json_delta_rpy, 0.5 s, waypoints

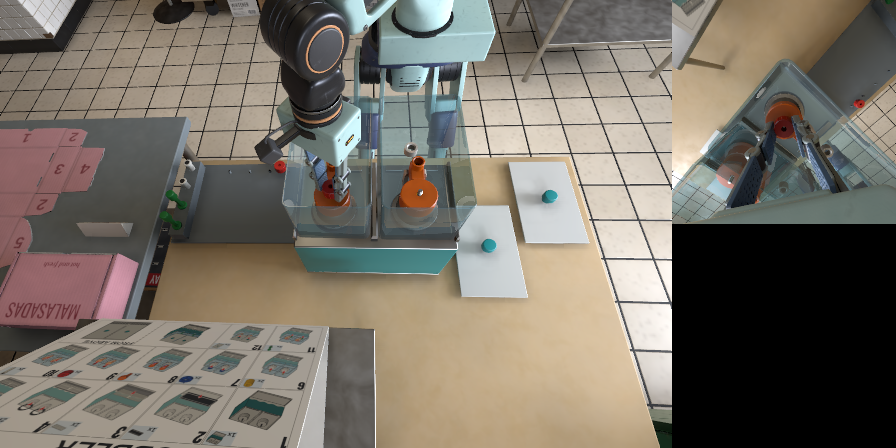R 532 -201 295, 1 0 -100, -55 -83 0, 29. Base. Camera 827 -144 780, -41 -8 -91, -4 100 -7

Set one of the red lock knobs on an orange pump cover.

{"arm": {"position": {"x": 2.0, "y": 0.5, "z": -3.0}, "rotation": {"roll": 0.5, "pitch": -0.1, "yaw": -1.0}, "grip": 0.29}, "base": {"forward": 0.0, "left": -0.2, "turn_left": 0.0}}
